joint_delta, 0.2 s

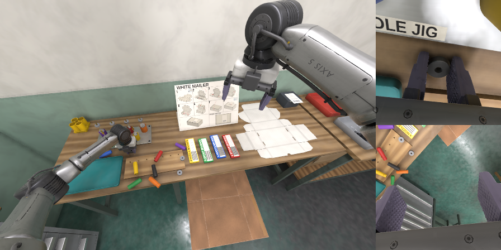R joints 110 5 -87 61 -75 103 -121, 582 19 491, 0 0 -100, 0 -100 0, 94. L joints 19 54 -25 80 57 -83 -139, 464 518 13, 0 0 -100, 57 -82 0, 27. Torso joints 395. Camera 230 33 740, 59 27 -76, 42 -91 0

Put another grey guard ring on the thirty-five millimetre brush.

L500501500501501499501490
